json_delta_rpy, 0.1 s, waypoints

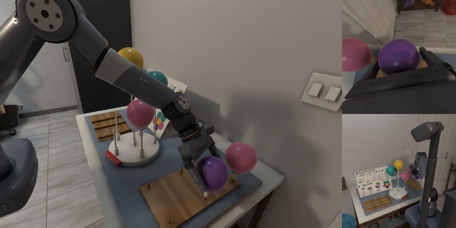R 626 -327 976, 22 -60 -77, -94 -34 0, 110. Base. Camera 321 -548 1340, 50 74 -45, 84 -54 5

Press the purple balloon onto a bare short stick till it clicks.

{"arm": {"position": {"x": -1.7, "y": -2.2, "z": -1.4}, "rotation": {"roll": 0.6, "pitch": -2.2, "yaw": 0.2}, "grip": 0.95}, "base": {"forward": -0.2, "left": -0.1, "turn_left": 0.0}}
